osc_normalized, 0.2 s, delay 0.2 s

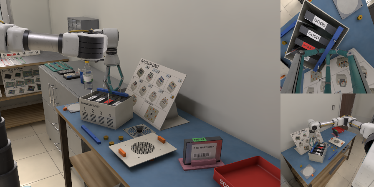R 589 -112 962, 0 0 -100, 88 47 0, 11, tips 0 -16 199, 6 7 197, -6 7 197. Base. Camera -35 -1371 1463, 50 79 -35, 85 -53 1

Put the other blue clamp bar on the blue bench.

[0.000, 0.000, 0.096, 0.000, 0.000, 0.000, 1.00, 0.000, 0.000, 0.000, 0.000, 0.000, 0.000, 0.000, 0.000, 0.000, 0.000, 0.000, 0.000]
